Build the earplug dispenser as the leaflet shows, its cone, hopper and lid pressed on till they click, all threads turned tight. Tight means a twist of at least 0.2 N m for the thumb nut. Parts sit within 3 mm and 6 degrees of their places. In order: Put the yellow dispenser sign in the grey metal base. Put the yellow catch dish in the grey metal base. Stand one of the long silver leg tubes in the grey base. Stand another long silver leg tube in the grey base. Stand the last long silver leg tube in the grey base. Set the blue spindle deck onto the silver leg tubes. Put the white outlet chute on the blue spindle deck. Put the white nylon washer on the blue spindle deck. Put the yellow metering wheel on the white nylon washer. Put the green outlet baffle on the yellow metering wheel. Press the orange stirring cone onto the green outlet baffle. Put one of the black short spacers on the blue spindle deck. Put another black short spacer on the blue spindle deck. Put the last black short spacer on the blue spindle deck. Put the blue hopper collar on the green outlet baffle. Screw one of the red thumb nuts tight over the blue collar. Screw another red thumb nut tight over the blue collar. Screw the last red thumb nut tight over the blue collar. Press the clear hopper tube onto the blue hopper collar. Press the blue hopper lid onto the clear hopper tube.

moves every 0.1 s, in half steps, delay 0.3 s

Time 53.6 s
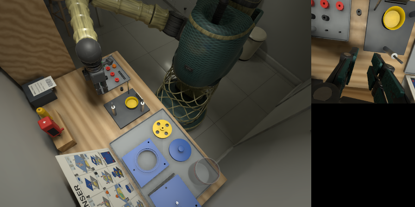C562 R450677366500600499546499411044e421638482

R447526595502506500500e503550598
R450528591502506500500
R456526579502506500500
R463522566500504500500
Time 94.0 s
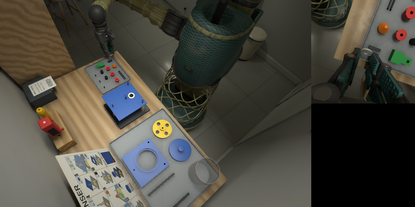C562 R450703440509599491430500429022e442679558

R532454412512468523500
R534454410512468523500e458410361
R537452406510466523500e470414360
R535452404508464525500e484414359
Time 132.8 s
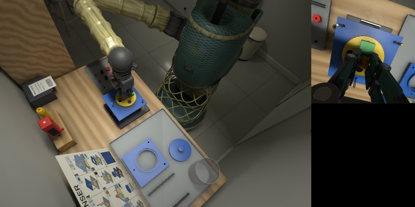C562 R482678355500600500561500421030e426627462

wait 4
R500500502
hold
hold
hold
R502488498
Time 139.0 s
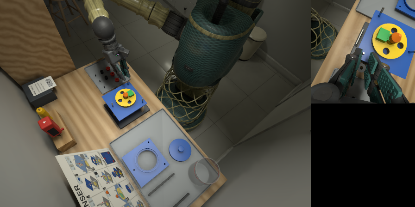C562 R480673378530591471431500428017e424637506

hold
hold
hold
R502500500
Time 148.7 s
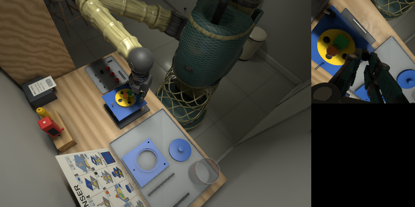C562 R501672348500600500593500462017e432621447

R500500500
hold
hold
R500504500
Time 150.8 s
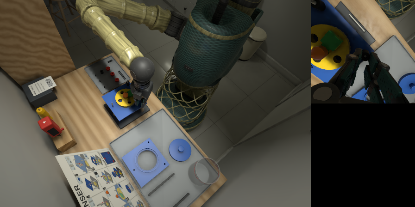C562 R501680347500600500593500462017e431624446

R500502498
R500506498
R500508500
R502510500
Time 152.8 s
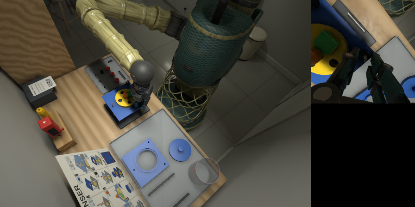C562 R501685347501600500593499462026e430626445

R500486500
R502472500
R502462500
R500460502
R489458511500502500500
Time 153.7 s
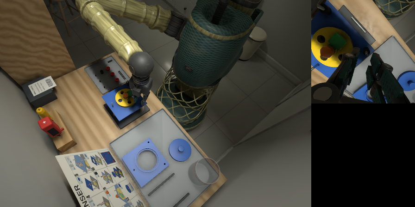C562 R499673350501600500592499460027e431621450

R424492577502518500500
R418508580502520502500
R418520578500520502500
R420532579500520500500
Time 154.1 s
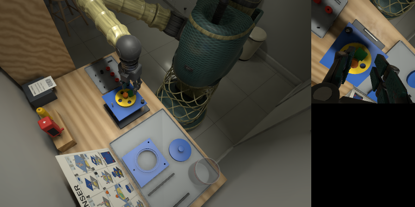C562 R485668364501600500587499450044e426625469

R420542581502520500500
R418550580502520502500
R420556581502518502500
R420558579502518500500
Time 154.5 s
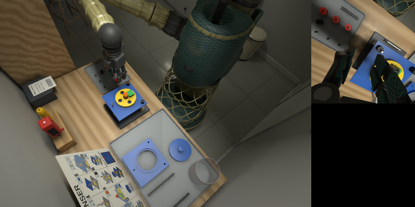C562 R467675382501600499578499437044e423635493

R420560577502520500500e505574595
R429560567502518502500e508568583
R442558556500514502500e513554569
R459552541500510502500e512540551
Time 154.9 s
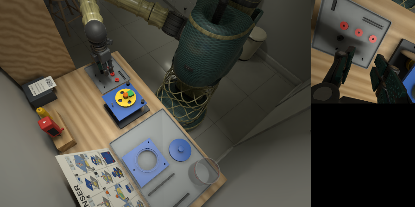C562 R449688399501600500568499427044e423650516

R474548528502506502500e509526537
R487540513502504500500e505514518
R496530504e501510508
R500516500e500504502
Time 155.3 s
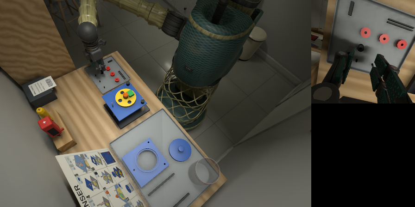C562 R439700409500600500562500421044e426659528

Re500502502
R502498498
hold
hold
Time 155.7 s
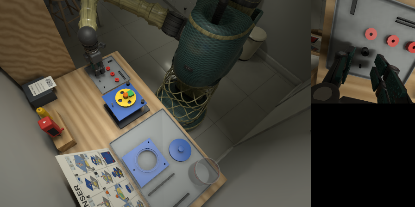C562 R438704410500600500561500421044e426660529

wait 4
R502508498500500500484
R502518498
R500522500
R500522502
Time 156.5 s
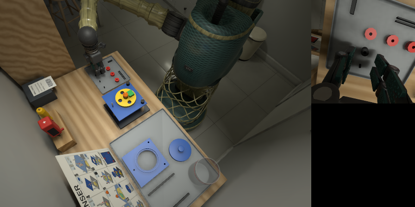C562 R438704410500600500561500421044e426661529

R502518500
R502512498
hold
hold
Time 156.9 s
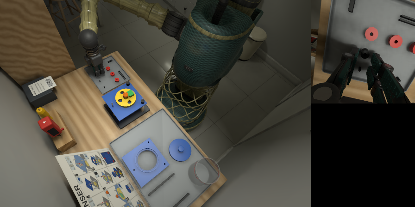C562 R438709410500600500561500421028e426662529

R500500500500500502472
hold
hold
hold
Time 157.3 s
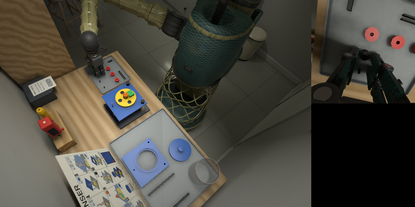C562 R438710410500600500561500421028e426662529

hold
R502498500
hold
hold
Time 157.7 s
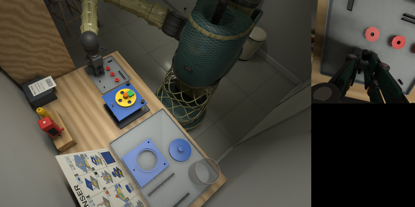C562 R438710410500600500561500421017e426662529

hold
R502488500
R502474496
R512462473500504500500
R522458447500508500500
R530452422500512500500
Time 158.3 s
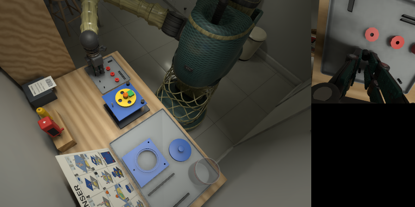C562 R438708410500600500561500421017e426661529

R537446408500516500500e479448400
R539442402500516500500
R539444402498516500500
R539442402498516500500
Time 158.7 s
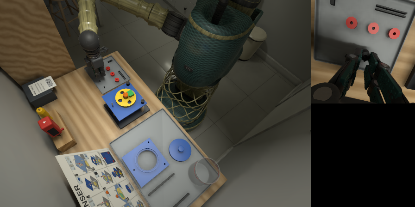C562 R444697394500600500553501416017e422651512

R539444402498516500500
R539448402498516500500
R539452402498516500500
R539456404500516500500
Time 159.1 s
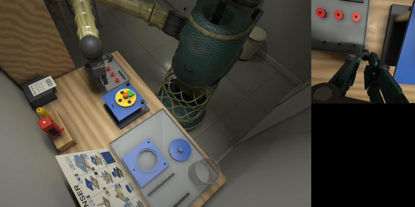C562 R452685373500600500543500410017e421638489

R539464406500514500500e521466403
R532476418498512500500
R524488438498510500500
R512496467498506500500
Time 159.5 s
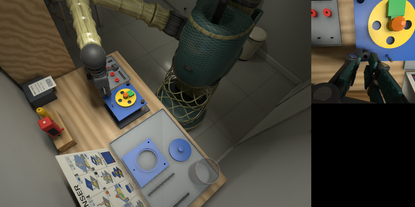C562 R461675351500600501532501405017e425627466

R505504490
hold
hold
hold
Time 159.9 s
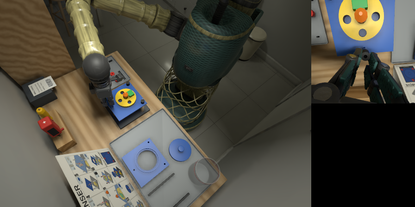C562 R464674342500600500527500404017e428625457

hold
R500504500500500502500
R498506500
R500508500
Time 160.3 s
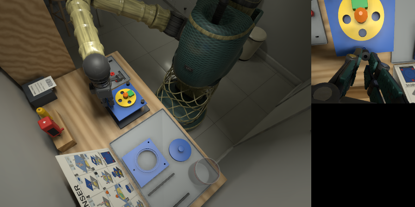C562 R464674343501600500527500404017e428625458

R500510500
R500512500
R500512500
R500512500
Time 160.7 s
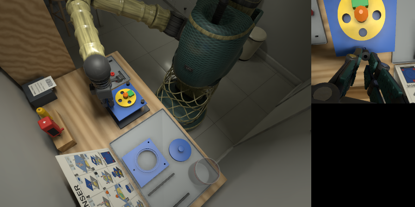C562 R464676343500600500527500404017e427626458

R502510500
R502510500
R500508500
R500506500
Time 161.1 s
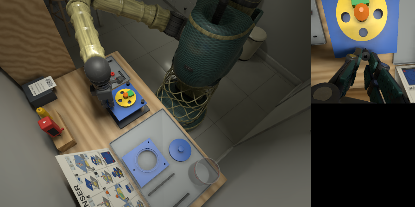C562 R464679343500600500527500404017e427627458

hold
R502500498
R502500498
R502500500
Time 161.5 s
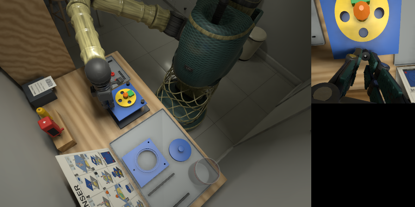C562 R464680343500600500527500404017e427627458

hold
R500500502
R500502500
hold
R502504498
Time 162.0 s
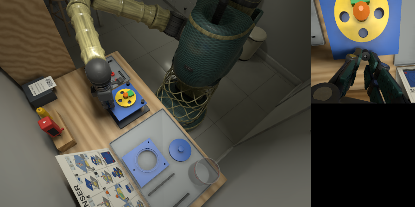C562 R464680343500600500527500404017e427627458

R502508500
R502510500
R500510500
R500510500
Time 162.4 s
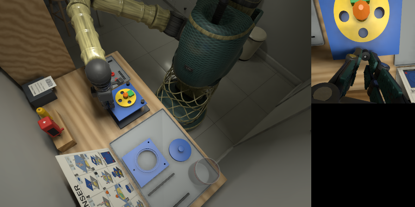C562 R464682343500600500527500404017e427628458

R502512500
R502510500
R500506498
hold
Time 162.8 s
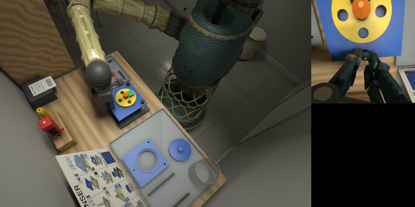C562 R464684343500600500527500404017e426629458

R502500500
hold
hold
hold
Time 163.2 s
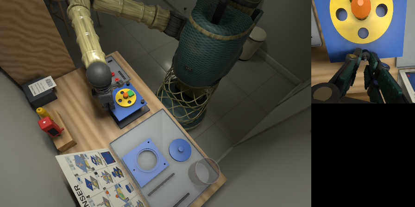C562 R464685343500600500527500404017e426629458

R500500500500500500510
R500500500500500500509
hold
hold
hold
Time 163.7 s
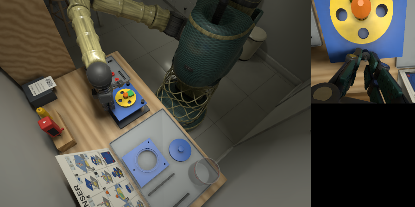C562 R464685343500600500527500404027e426629458

hold
R502484498
R502470498
R502462500
R502462498
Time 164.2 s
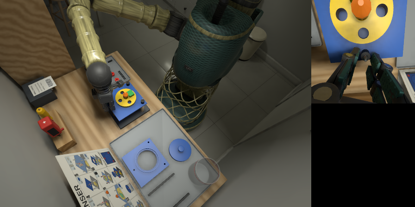C562 R464684343500600500527500404026e426629458

R511468487500498500500
R522480473500496500530
R535492458500494500500
R548500445500490500500e519496435
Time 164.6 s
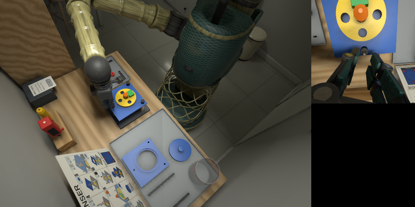C562 R465676342500600499528499404026e428625456

R559510428500488500500e526498416
R570520417500486500500e533498404
R574526411500486500500e539502399
R574530411500486500500e541510399
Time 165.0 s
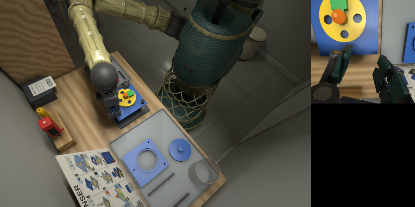C562 R474676330500600500534500406056e432624443

R574536411498486500500
R574540411498486500500
R574540413498486500500
R574540411498486500500
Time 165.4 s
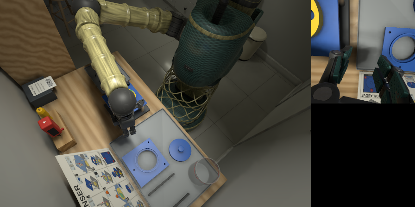C562 R491683310500600501544500410056e441625420

R572540411498486500500
R572538413498486502500
R563536424498488502500
R553532438498490500500
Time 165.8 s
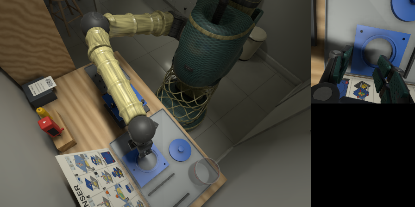C562 R507691290500600501553500415056e454630399

R537526455498492500500
R526522468498494500500
R513510483
hold
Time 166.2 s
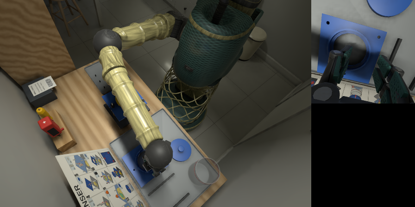C562 R518699276500600501560501420056e466635385

R500498500
hold
R500504500
R498516502
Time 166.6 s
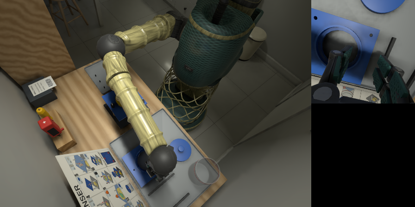C562 R520700274500600500561500421056e468636383

R498530502
R500540500
R500540500
R500528502
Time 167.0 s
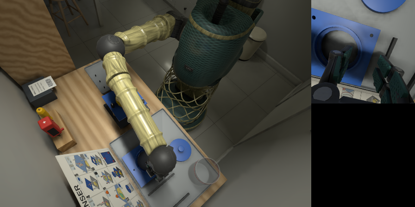C562 R520703274500600500561500421056e467638383

R500514502
R500506500
hold
R500500500500500500460
